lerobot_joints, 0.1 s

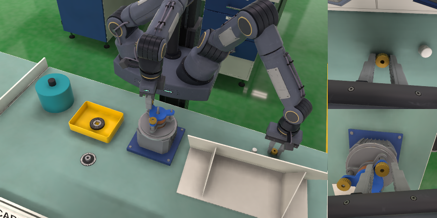R joints -82 70 -82 82 49 86 84, 419 74 177, 0 0 -100, -99 -17 0, 31. L joints 11 33 -53 98 21 44 -67, 327 534 16, 0 0 -100, 1 -100 0, 24. Torso joints 477. Base. Camera 1066 335 916, -64 -21 -74, -36 93 4
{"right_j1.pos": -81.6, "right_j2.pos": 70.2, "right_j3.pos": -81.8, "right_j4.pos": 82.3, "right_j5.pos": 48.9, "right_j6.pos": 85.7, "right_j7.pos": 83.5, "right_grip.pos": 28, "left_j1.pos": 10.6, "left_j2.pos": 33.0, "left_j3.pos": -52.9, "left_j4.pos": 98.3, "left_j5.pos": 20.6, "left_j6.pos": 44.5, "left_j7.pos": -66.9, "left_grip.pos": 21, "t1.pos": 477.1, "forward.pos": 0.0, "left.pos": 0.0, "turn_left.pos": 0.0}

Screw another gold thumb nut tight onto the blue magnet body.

{"right_j1.pos": -80.6, "right_j2.pos": 66.0, "right_j3.pos": -76.2, "right_j4.pos": 82.3, "right_j5.pos": 43.9, "right_j6.pos": 82.4, "right_j7.pos": 57.4, "right_grip.pos": 28, "left_j1.pos": 10.7, "left_j2.pos": 33.1, "left_j3.pos": -52.8, "left_j4.pos": 98.4, "left_j5.pos": 20.7, "left_j6.pos": 44.4, "left_j7.pos": -67.0, "left_grip.pos": 0, "t1.pos": 477.6, "forward.pos": 0.0, "left.pos": 0.0, "turn_left.pos": 0.0}
